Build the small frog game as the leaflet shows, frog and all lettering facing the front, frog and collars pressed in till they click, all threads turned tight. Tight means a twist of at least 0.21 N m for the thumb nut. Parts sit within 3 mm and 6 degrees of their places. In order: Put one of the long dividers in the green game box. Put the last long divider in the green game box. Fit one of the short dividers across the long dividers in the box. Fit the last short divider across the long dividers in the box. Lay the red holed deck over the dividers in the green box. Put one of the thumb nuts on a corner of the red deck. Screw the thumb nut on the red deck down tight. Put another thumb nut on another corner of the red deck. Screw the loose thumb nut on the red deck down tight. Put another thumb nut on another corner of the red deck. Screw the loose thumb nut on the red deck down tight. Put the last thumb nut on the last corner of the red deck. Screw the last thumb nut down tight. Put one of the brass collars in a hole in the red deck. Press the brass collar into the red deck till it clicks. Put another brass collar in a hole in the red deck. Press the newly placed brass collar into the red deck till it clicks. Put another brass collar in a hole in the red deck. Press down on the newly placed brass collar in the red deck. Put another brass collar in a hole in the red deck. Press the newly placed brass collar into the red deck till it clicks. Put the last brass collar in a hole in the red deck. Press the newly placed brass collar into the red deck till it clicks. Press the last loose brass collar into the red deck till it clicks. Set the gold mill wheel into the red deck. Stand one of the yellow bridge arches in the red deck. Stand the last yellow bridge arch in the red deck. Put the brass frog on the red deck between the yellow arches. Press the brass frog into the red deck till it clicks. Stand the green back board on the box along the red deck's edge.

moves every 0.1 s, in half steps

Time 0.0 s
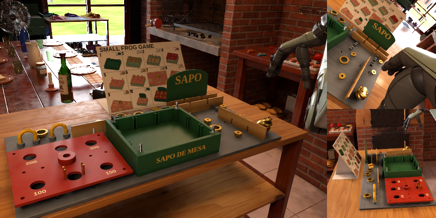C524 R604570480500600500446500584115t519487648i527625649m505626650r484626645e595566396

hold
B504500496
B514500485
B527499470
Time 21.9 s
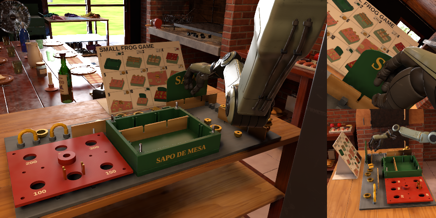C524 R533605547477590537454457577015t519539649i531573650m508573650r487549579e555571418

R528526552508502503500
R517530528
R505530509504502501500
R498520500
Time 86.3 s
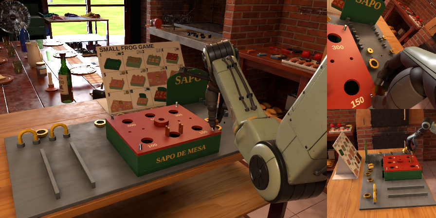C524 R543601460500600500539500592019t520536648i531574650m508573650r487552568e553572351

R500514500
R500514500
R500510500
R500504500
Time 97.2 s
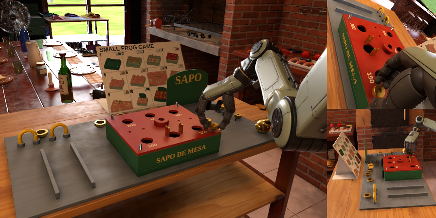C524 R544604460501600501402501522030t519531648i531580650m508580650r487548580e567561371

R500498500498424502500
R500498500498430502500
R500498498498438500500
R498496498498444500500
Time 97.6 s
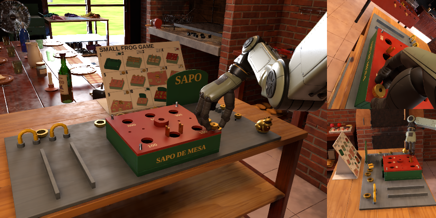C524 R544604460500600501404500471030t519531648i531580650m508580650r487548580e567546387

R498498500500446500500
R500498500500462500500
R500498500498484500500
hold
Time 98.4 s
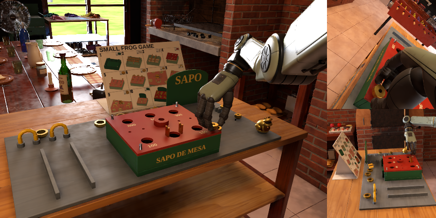C524 R544604460500600500413500450028t519532648i531579650m508579650r487548580e565536395

R500500498500504500500
R500500498500504500500t500503500i500495500m500495500
R500502500500504500500t500503501i500495500m499500500
R500502500500508500500t500499501i499500500m500499500
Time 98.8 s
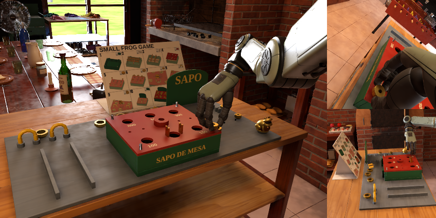C524 R543604460500600500411500453022t519534649i531574650m508576650r487548580e565537394

R500500500500528500500t501503499i499499499m500497499r500500499
R500500500500546500500t501508497i499497498m500495498r500500496
R502500498500554500500t501512496i499494498m500495498
R502500500502560500500t501511497r500500496
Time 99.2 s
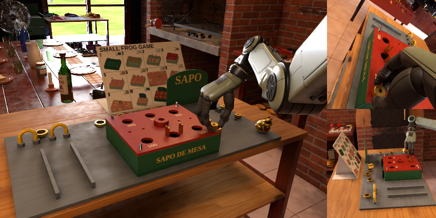C524 R544604460500600500401500487020t519536648i531575649m508575650r487548576e567548385

R500500500502568500500i499493499m500494498r500500497
R500500500502574500500t502510498r500500497
R500500500500576500500r500500497
R500500500500576500500i499494498r500501497
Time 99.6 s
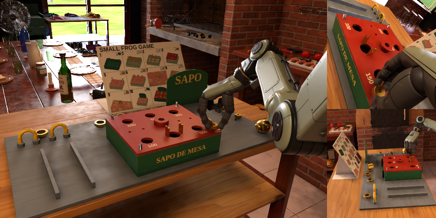C524 R543604460500600500410501543020t519535648i531574650m508574650r487549572e567562370

R500500500502576500500
R500500498502574500500m499495498r500501497
R500500498500572500500
R500500500500570500500
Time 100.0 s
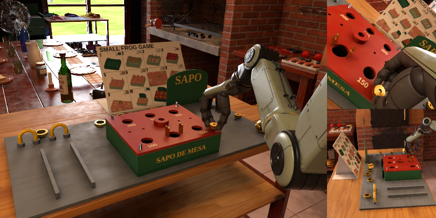C524 R544604460500600500447500585019t519536648i531574650m508574650r487550569e564570356

R500500500500566498500r500502499
R500500500500564498500
R500500500500564500500
R500500500502566500500
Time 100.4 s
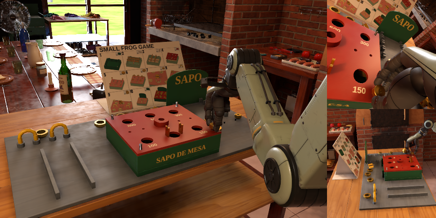C524 R544604460499600500495500600019t519536648i531574650m508574649r487552568e559573349

R500500500500566498500
R500500500500566498500
R500500500500566498500
R500500500500568500500
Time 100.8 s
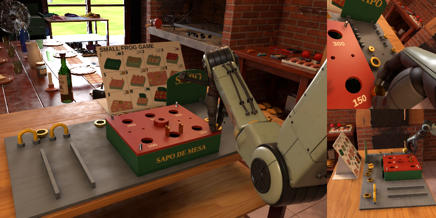C524 R543604460500600501545500590019t519535648i531574650m508574649r487552568e554573350

R500500500500572500500
R500500500498574500500
R500500500498576500500
R500500500498578498500
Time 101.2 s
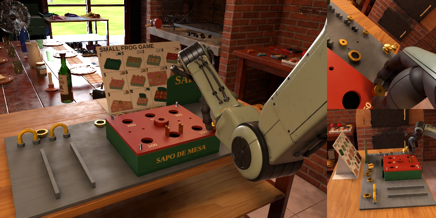C524 R543604460500600501586500550019t519535648i531574650m508573649r487552568e547567359

R500500500498580500500
R500500500498574500500
R502498500498546500500
hold
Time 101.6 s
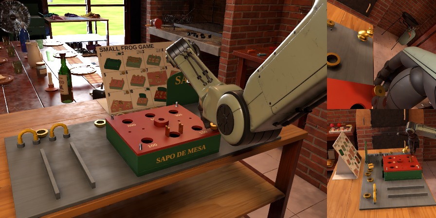C524 R543604460500600500600500509019t518535648i531574650m508573649r487552568e541558372

R502498500500502500500
hold
Rt503510498i499496499m500497500r499500499
Rt502508498m500498499r500500499
R500500500500498500500t501503500i500499500m500499500r501500500
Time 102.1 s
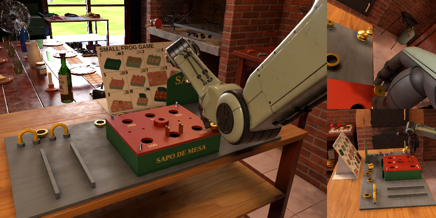C524 R544604460500600500600500509020t518535648i531574650m508574650r486552567e541557372

R500500500500490500500t500499500i500501500m500500499r501500501
R500500500500464500500m500501500r500500501
R500500500500436500500i500501500
R500500498500422500500t500499500i500501500m500501500
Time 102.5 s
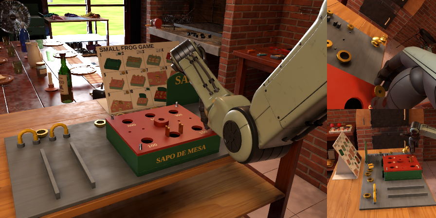C524 R543604460500600500591500542023t519533649i531575650m507575650r487552568e543563365

R500500498500420500500t500497500i500503500m500503500
R500500500500422500500
R500500500502424500500t500498500i500504500m500504500r500499502
R500502500502428502500t501501500r500498506
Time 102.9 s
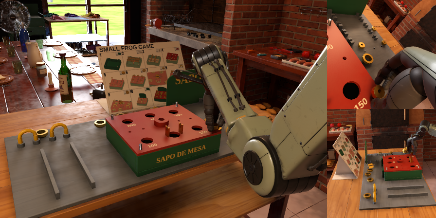C524 R544604460501600500551500586030t518530649i531579650m508579650r487551569e551571353

R500502500500430502500r500497508
R500500500500432502500m501501500r500498507
R500500500502432502500r500499505
R500502500502434502500
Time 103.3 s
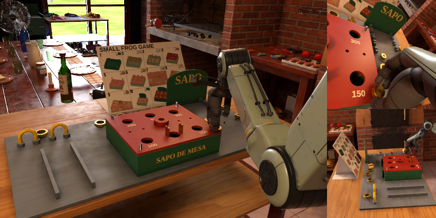C524 R544604460501600500501500600030t519532649i531580650m508580650r487548578e557573349

R500500500500434502500r500500502
R500500500500434502500
R500500500500434502500
R500500500498432502500
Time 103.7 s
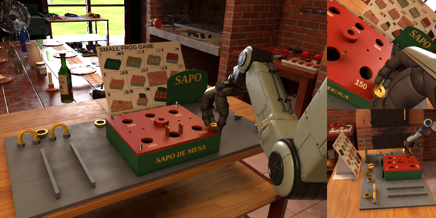C524 R544604460501600501452500588030t519532649i531580650m508580650r487548580e562572352

R500500502498430502500
R500500500498430502500
R500500500498428502500
R500500500498424502500
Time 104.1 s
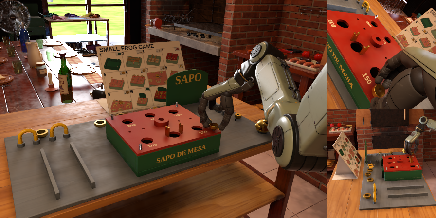C524 R544604460501600501417501556030t519532649i531580650m508580650r487548580e566566363

R498498500498422502500
R500498500498424502500
R500498500498426502500
R498498500498430500500
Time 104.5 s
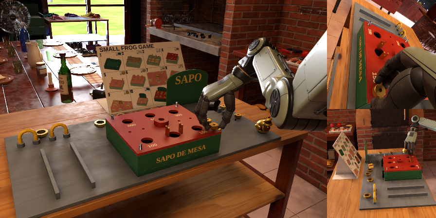C524 R544604460500600501400500493030t519532649i531580650m508580650r487548580e568554379

R498498500498438500500
R500498500498444500500
R500498500498448500500
R498498500500462500500
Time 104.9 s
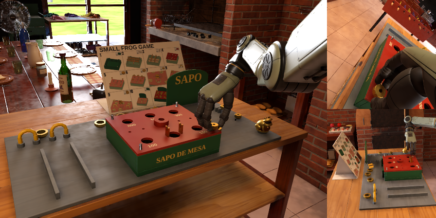C524 R544604460500600500412500453030t519532649i531580650m508580650r487548580e566539393

hold
R500498498500496498500
hold
Ri500499500
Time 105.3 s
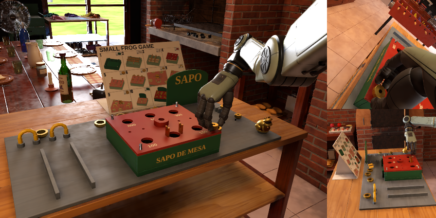C524 R544604460500600501414501449030t519532649i531580650m508580650r487548580e565536395

R500502500500502500500t500504500i500496500m500496500
R500502500500504500500t500505500i500495500m500495500
R500500500500504500500i500495500m500495500
R500498500500504500500t500499500i500494500m500495500
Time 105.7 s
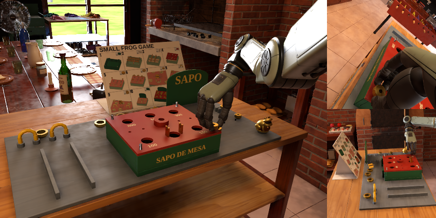C524 R544604460500600501413501451022t519535649i531575650m509576650r487548580e565537394

R500500500500504500500i500494500m499500500
R500500500500504500500t500505499i499498499m499498499
R502500500500518500500t501511497i499498498m500497498r500500497
R502500500500540500500t501514497i499497498m500495498r500500496
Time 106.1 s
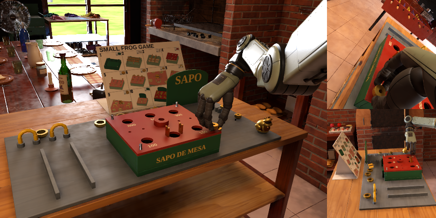C524 R544604460501600500409501458020t519535648i531574650m508575650r487548579e566540392

R500500500500554500500t501509498m500496499
R500498500500558502500t501509498i499495499r500500497
R500500498502564502500t501510498m500495498r500500497
R500500500502572500500t502512497i499494498m500494497r500500497
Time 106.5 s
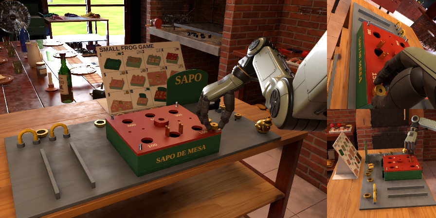C524 R544604460500600500400500509019t519536648i531574650m508575650r487548574e568554379

R500500500500574500500r500500497
R500500500500576500500r500501497
R500500500500578500500r500501497
R500498500502576500500
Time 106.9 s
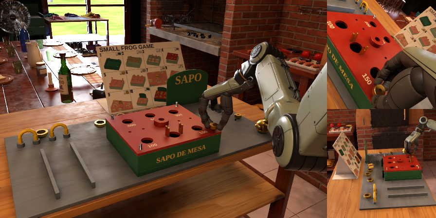C524 R544604460500600499422500563019t520537648i531575650m508575649r487549570e566566364

R500500500502572500500r500501498
R500500500502570500500
R500498500500566500500
R500498500500566500500r499502499
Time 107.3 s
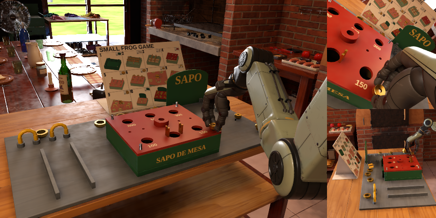C524 R544604460500600500465500594019t520537648i531575650m508575649r487550568e562572352

R500500500500566498500
R500498500500564498500
R500498500500564498500
R500498500502566500500
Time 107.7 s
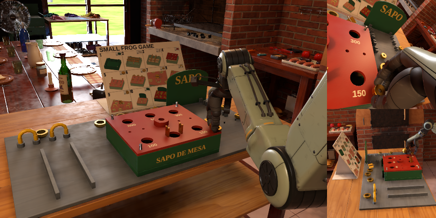C524 R543604460500600500515500599019t520537648i531575650m508575649r486552567e557573348

R500498500502566500500
R502498500500568498500
R502498500498570498500
R502498500498572500500
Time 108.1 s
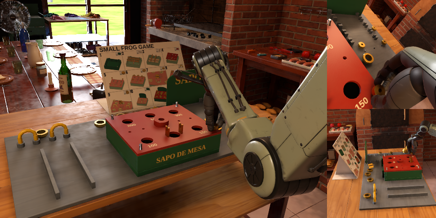C524 R543604460500600500563500578019t520537648i531575650m508575649r486552567e551571352

R502498500500576500500
R502498500500578498500
R502498500498578498500
R502498500498580500500
